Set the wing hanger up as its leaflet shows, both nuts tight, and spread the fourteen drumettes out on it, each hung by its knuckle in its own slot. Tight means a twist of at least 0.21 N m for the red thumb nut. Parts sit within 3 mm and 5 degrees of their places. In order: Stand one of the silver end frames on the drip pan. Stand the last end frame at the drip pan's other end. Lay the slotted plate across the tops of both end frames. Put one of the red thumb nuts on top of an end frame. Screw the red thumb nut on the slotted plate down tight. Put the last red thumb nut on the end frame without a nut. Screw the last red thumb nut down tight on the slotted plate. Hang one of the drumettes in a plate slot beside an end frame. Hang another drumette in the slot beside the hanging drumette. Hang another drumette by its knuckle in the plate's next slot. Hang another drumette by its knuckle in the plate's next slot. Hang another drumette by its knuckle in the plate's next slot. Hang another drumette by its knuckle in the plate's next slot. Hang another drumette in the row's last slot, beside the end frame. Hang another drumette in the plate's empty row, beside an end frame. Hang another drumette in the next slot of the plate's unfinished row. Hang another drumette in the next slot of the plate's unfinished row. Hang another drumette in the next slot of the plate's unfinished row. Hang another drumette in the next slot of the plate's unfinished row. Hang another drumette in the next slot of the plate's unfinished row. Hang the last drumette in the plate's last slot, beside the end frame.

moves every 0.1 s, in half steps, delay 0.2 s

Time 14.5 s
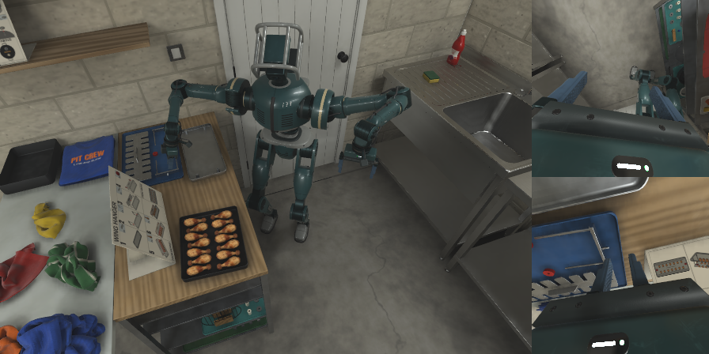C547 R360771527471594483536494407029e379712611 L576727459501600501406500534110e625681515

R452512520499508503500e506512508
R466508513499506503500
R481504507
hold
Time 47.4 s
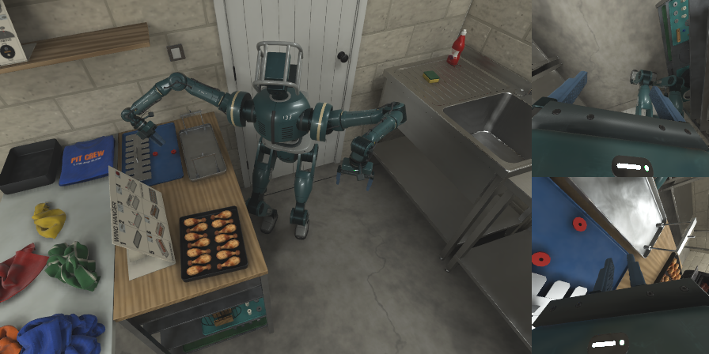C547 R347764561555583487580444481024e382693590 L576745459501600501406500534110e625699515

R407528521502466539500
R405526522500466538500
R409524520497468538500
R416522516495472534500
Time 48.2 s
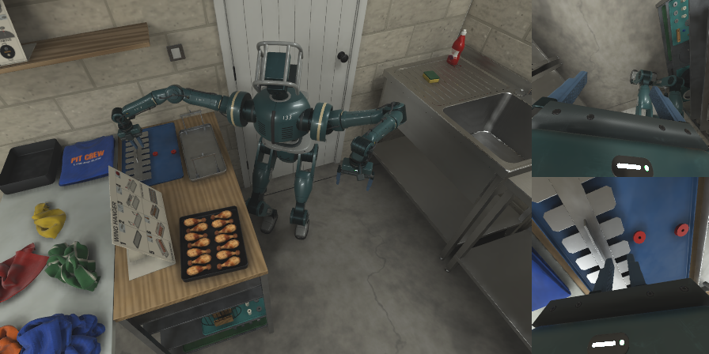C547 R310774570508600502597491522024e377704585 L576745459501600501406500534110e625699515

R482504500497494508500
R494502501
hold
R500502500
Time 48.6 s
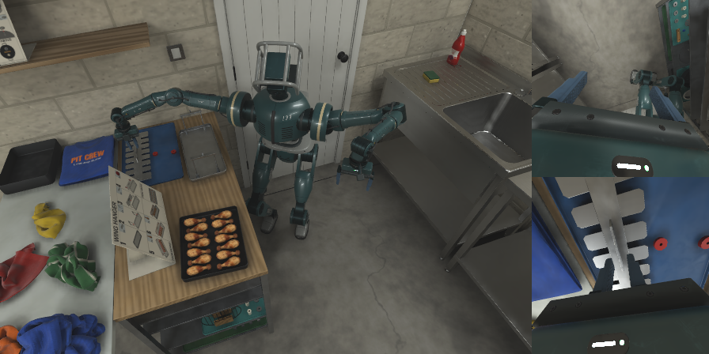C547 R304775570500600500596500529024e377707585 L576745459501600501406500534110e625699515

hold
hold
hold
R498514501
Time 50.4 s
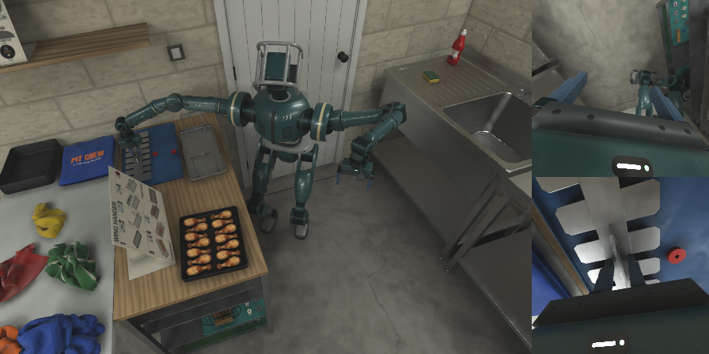C547 R303789571500600500596500529024e375715584 L576745459501600501406500534110e625699515

R500500500500500500476
hold
hold
hold
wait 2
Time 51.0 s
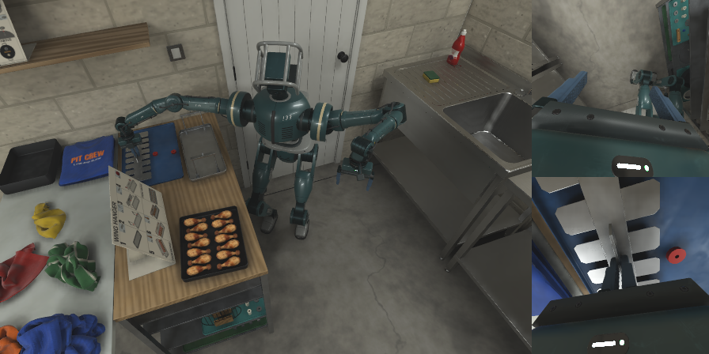C547 R303789571500600500596500529004e375715584 L576745459501600501406500534110e625699515

R500492500
R500480500
R502458499
R501434497
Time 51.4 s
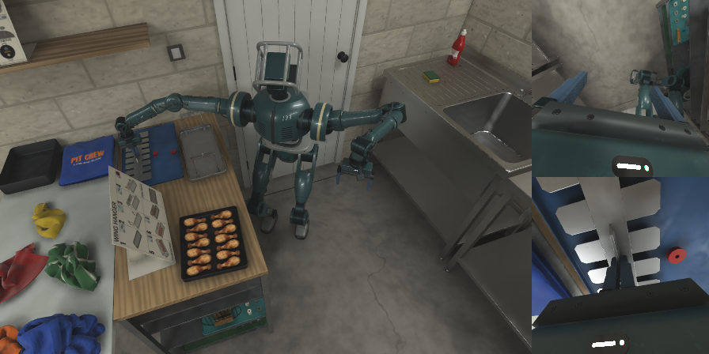C547 R304789571501600500596499529004e375714584 L575745459501600501406500534110e625699515

R514416488
R534414478e522418507
R554422465500498500500
R570438457
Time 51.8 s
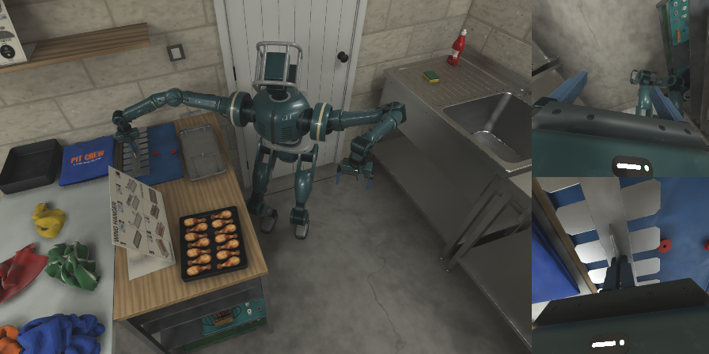C547 R307775569500600500596500529004e378703585 L575745460501600501406501534110e625699515

R579448453
R584452453
R585452452
R584454450e547440503
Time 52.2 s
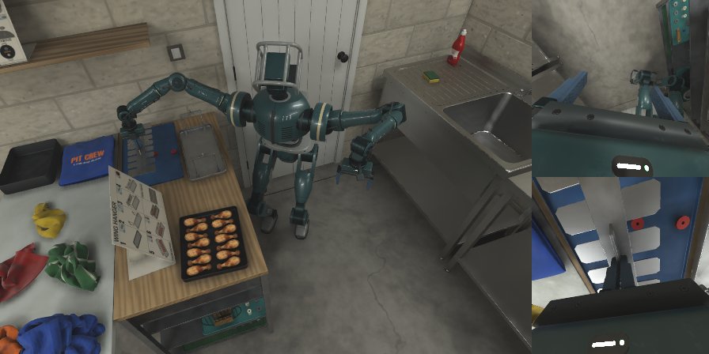C547 R322765559500600501596500529004e388684587 L575745459501600501406501534110e625699515

R584456450e537456519
R584458450e528472533
R586460449e520484539
R585462447e513494538
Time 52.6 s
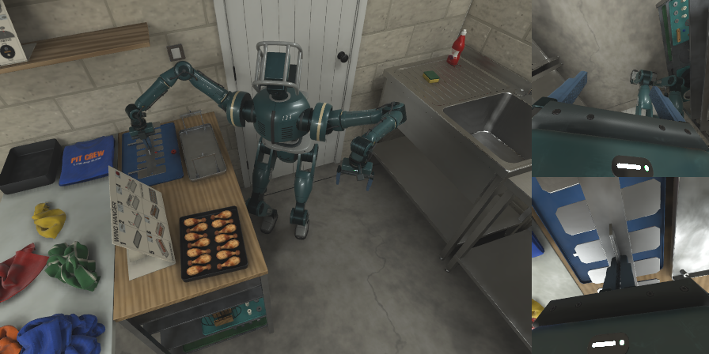C547 R340757549500600501596499529004e396674590 L576745459501600501406500534110e625699515

R586464449e507500535
R586468449e499508530
R586472449e490516525
R584478453500496500500e484520517
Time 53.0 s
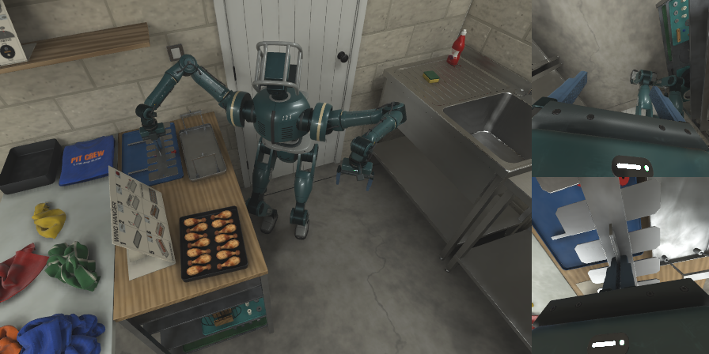C547 R359751538500600501596500529004e399673597 L576745459501600501406500534110e625699515

R574486460e492508502
R564496467497498499500e503494489
R552500474
R537502481
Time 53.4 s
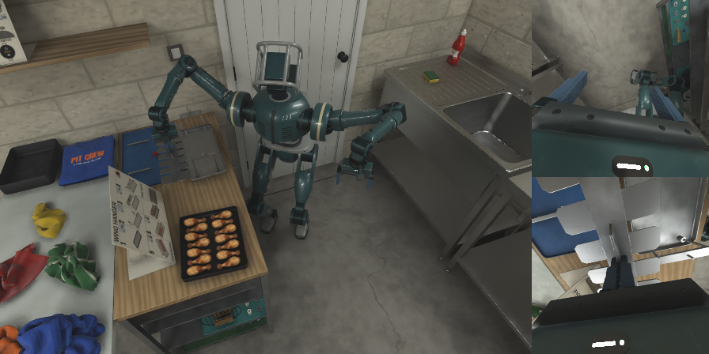C547 R375749529500600501595500530004e397674598 L576745459501600501406500534110e625699515

R523500488
hold
hold
hold
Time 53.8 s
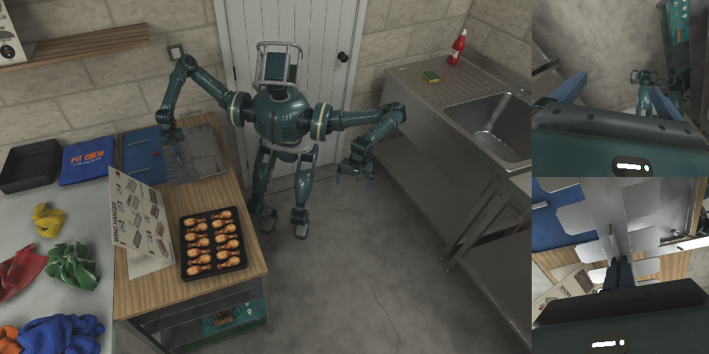C547 R380750526500600500595500531004e398673596 L576745459501600501406500534110e625699515

hold
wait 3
R505492513
R507492528
R510490546
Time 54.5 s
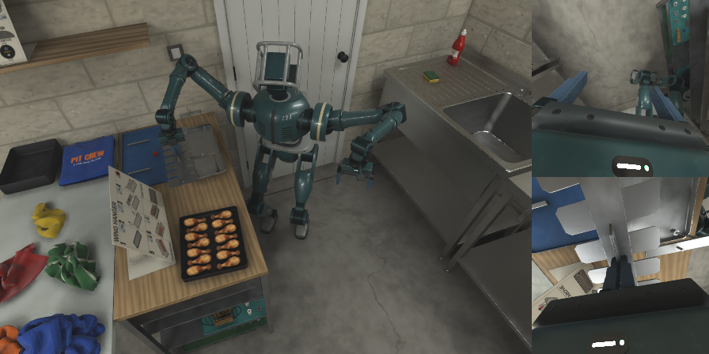C547 R380750527500600500595500531004e398673597 L576745459501600501406500534110e625699515

R512490559499500498500
R515490573
R519490585e519528589
R520488591e528532594
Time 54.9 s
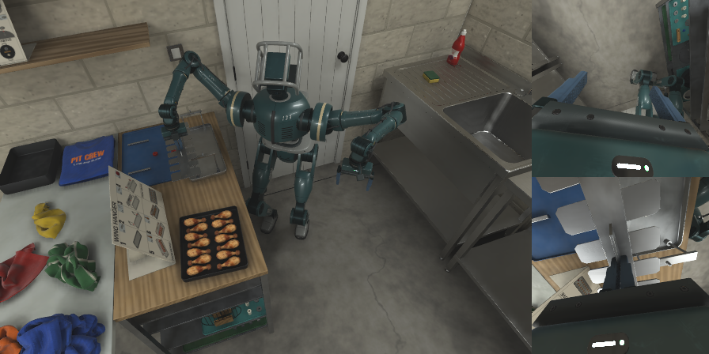C547 R383750539501600499595499531004e402674609 L576745459501600501406500534110e625699515

R522490590500500500500e538534591
R521492586e538542586
R521492579e532552580
R519492571502500499500e527558569
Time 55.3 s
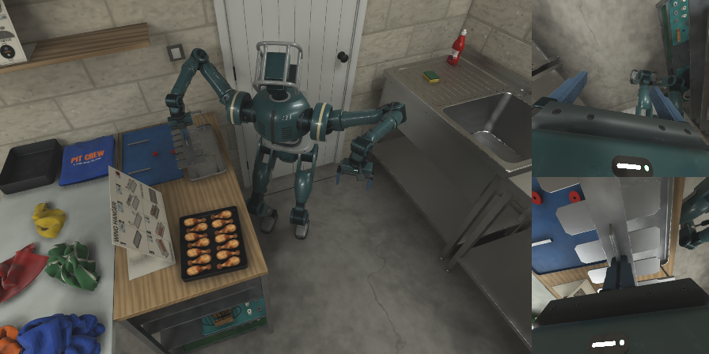C547 R387749558501600498595499531004e409682630 L576745459501600501406500534110e625699515

R519494562e524558560
R517496554e523554549
R513496547e523548540
R511498539e518542531
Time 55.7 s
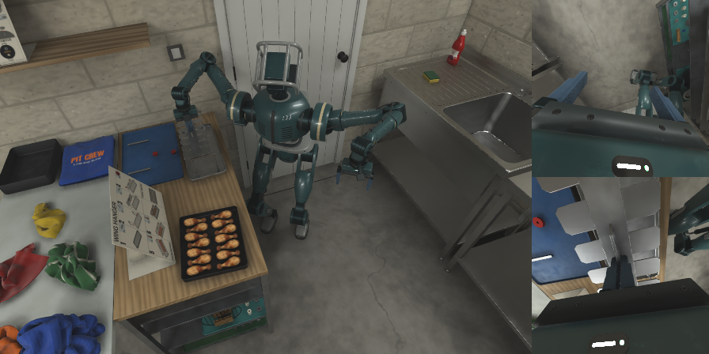C547 R391749571502600499595499531004e414695643 L576745459501600501406500534110e625699515

R508502529e519526524
R505506518e514512513
R504506507
hold
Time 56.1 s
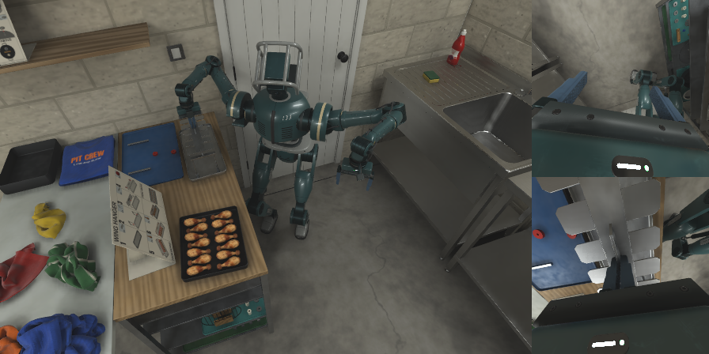C547 R392751578502600499595499531004e418701648 L576745459501600501406500534110e625699515

R500496500
hold
hold
hold
hold
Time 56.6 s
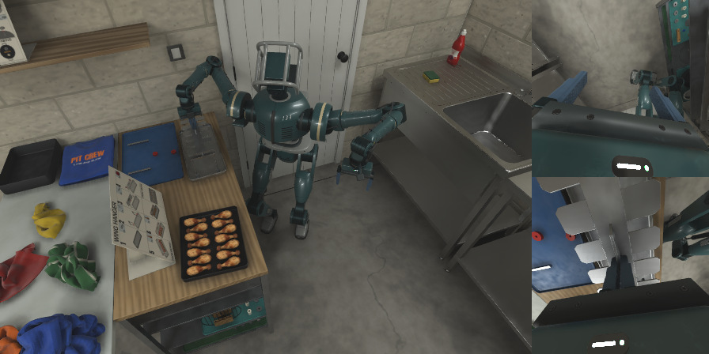C547 R392752578502600499595499531004e418702649 L576745459501600501406500534110e625699515

hold
R501498502
R501502502
R500504500
R500504500
R502504499
R502506499
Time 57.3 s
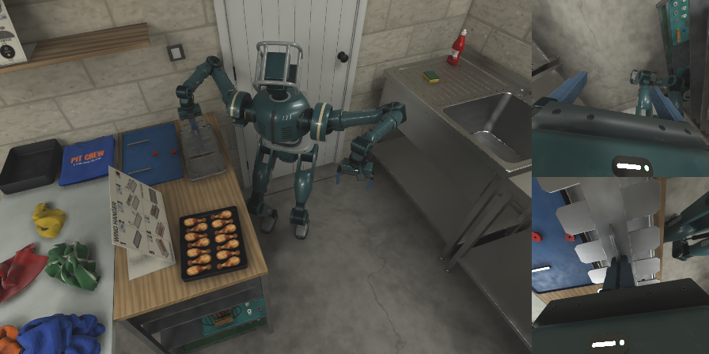C547 R392753578501600500595499531004e418702648 L576745459501600501406500534110e625699515

R502508499
hold
hold
hold
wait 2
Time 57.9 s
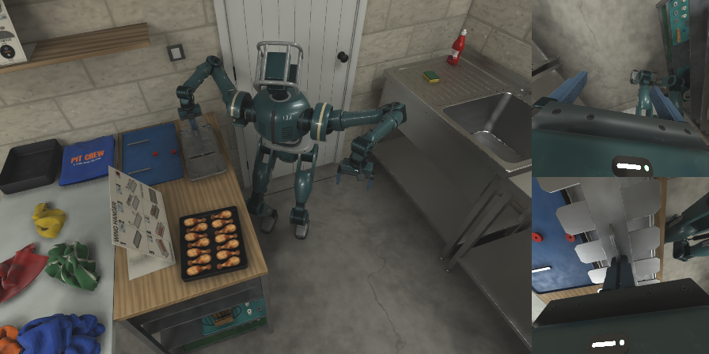C547 R392753578501600500595499531004e418701649 L576745459500600501406500534110e625699515

hold
R502502499
R502496499
R499496498
hold
R497496499
R495496498
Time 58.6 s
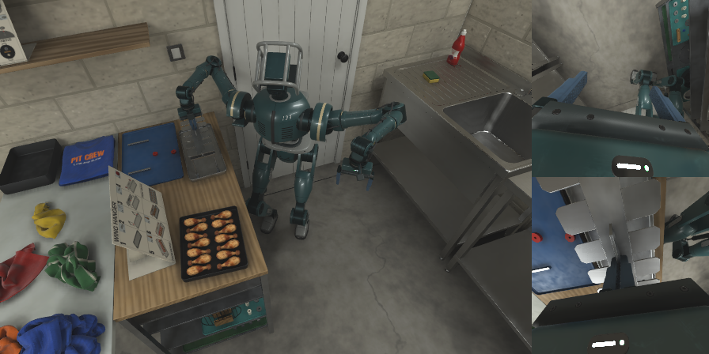C547 R392753578502600500595498531004e418701648 L576745459501600501406500534110e625699515

R497496499
R503496501
hold
R505496502500500500500
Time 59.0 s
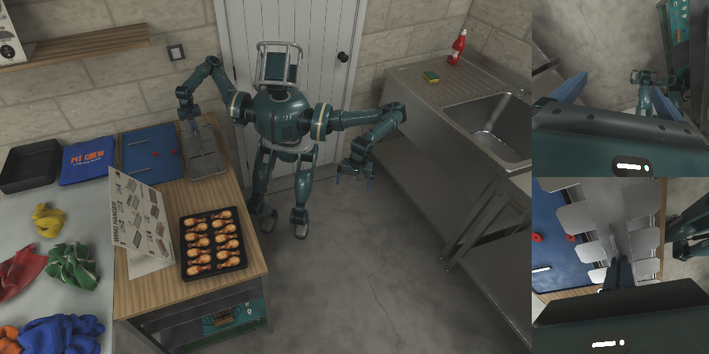C547 R392753578501600500595499531004e418701648 L576745459501600501406500534110e625699515

R505496502e500508504
R506496504e496518505
Re494520505
R504496503e495516503
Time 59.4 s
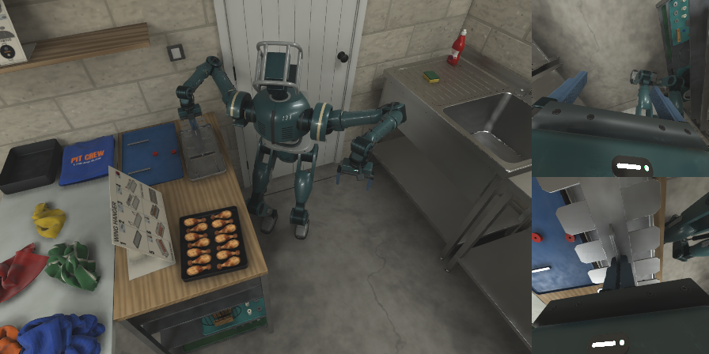C547 R393753578501600500595499531004e418703649 L576745459501600501406500534110e625699515

Re496510502
R500496500
R497496499
R495496498
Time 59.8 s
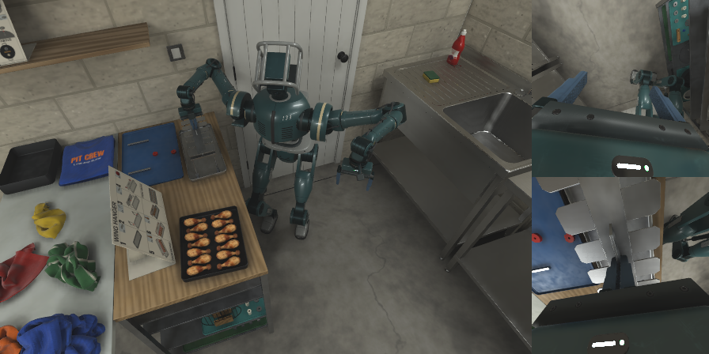C547 R393753578501600500595499531004e417706649 L576745459501600501406500534110e625699515

hold
hold
hold
hold
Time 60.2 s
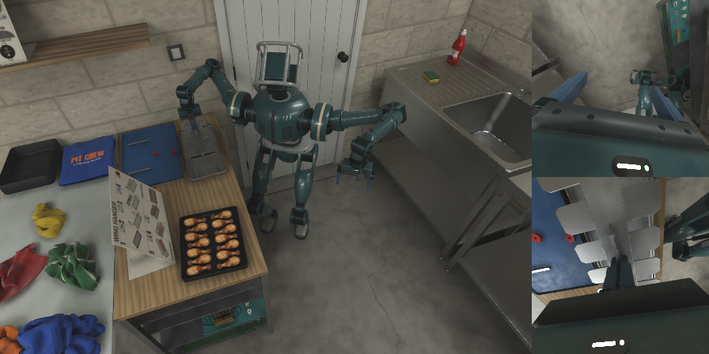C547 R392753578502600500595499531004e417705649 L576745459501600501406500534110e625699515

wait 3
R500492500
R502488499
R502488495
R504492491
R504496494
R501500497
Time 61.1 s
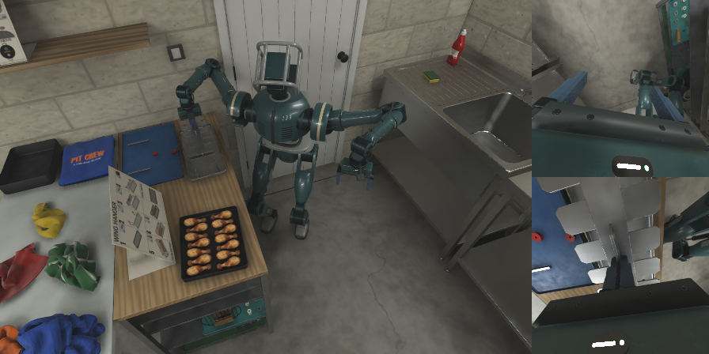C547 R393753577501600500595499531004e416705648 L576745459501600501406500534110e625699515

hold
R497494499
R495494498
hold
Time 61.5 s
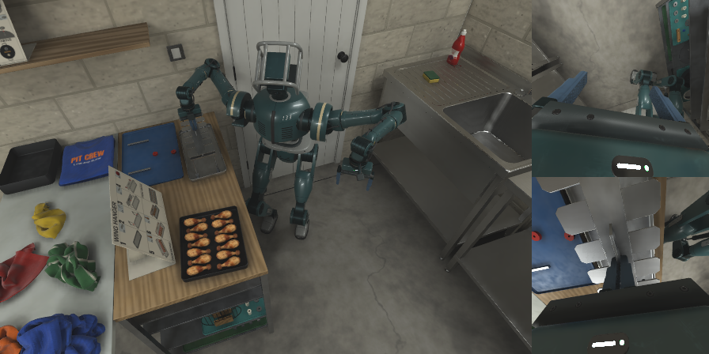C547 R392753577501600500595499531004e416705648 L576745459501600501406500534110e625699515

hold
R504494503
hold
R506496504
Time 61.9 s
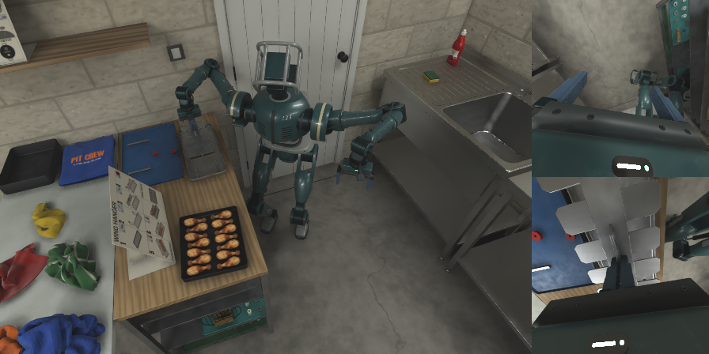C547 R392753577501600500595499531004e415705648 L576745459501600501406500534110e625699515

R506496504
R508496503
R505494502
R505492502
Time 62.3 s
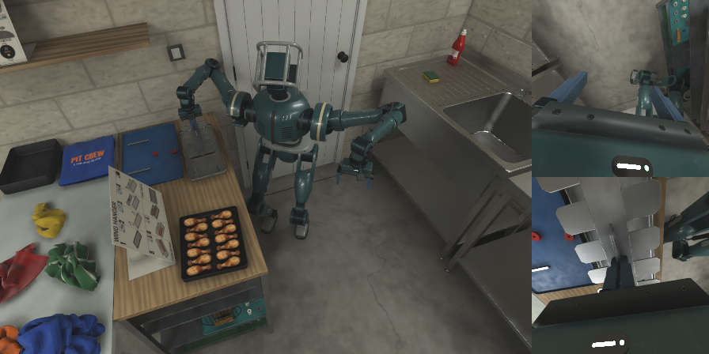C547 R393754578501600500595499531004e416705649 L576745459501600501406500534110e625699515

R501492502
R498494501
R497494499
R496494500
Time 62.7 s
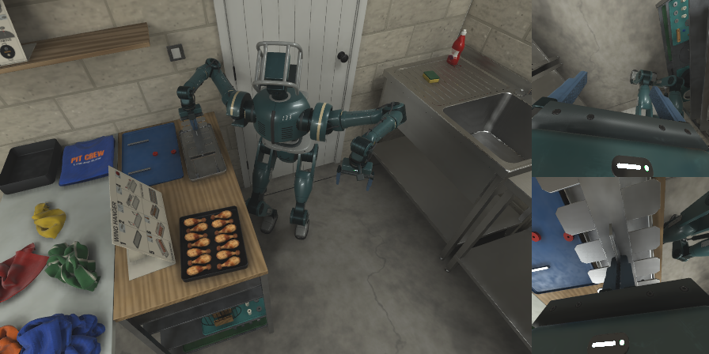C547 R393754578501600500595499531004e417705649 L576745459501600501406500534110e625699515

R497494499
hold
hold
hold
hold
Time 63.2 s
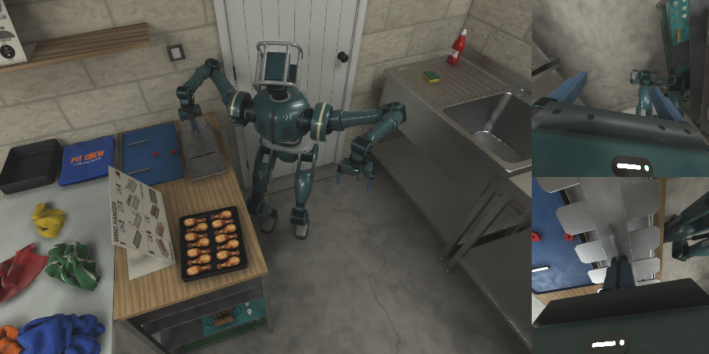C547 R393754577502600500595498531004e416705649 L576745459501600501406500534110e625699515

hold
hold
R498496501
R496498500
R493498499
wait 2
R498498501
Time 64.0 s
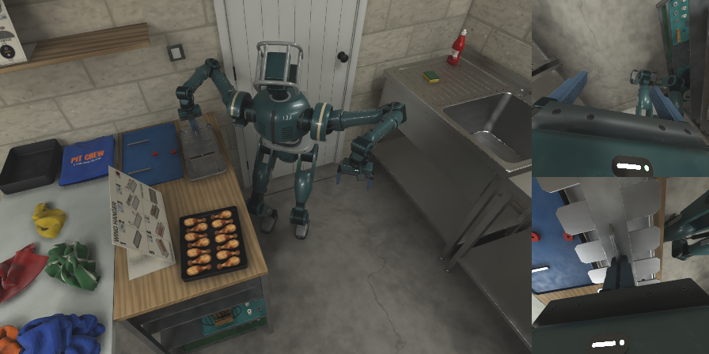C547 R392754577503600499595498531004e416705649 L576745459501600501406500534110e625699515

R500498504
R503498505
R505496504
R505496504
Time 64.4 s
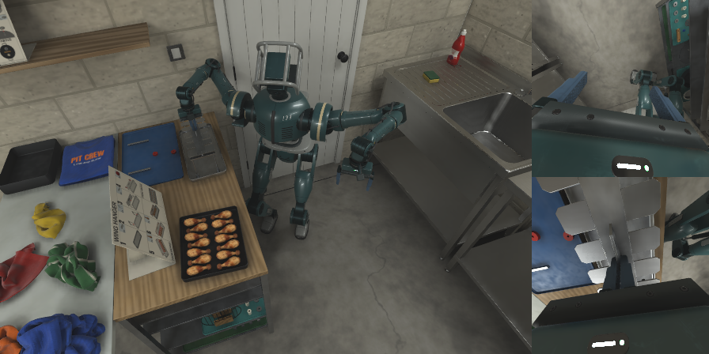C547 R393754577502600499595499532004e417705649 L576745459501600501406500534110e625699515

R505494506
R505494506
R503494505
R500494504
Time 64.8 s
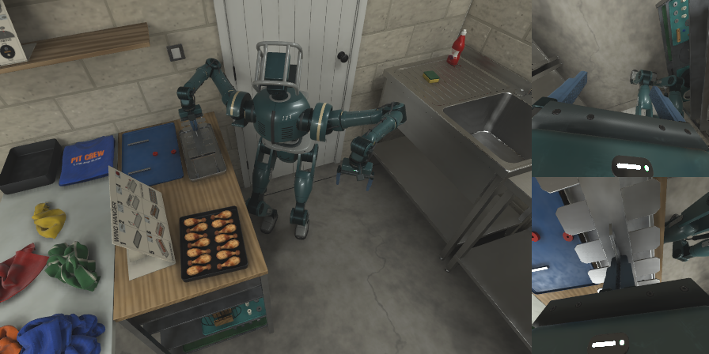C547 R393755578501600499595499532004e417705649 L576745459501600501406500534110e625699515

R497496504
hold
R497496504
R497494504
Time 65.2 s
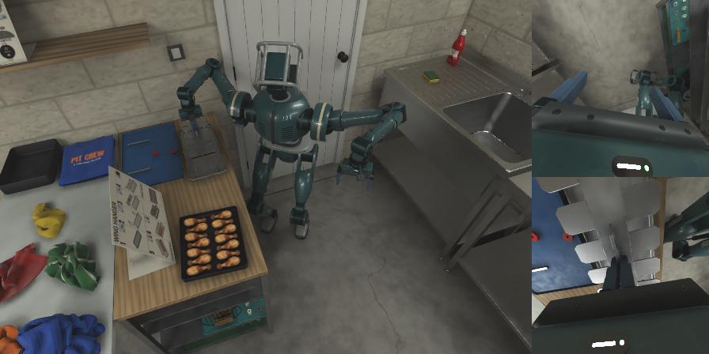C547 R393755578502600499595499531004e417705649 L576745459501600501406500534110e625699515

hold
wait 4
R501496502e496506500
R504498500
R506500499
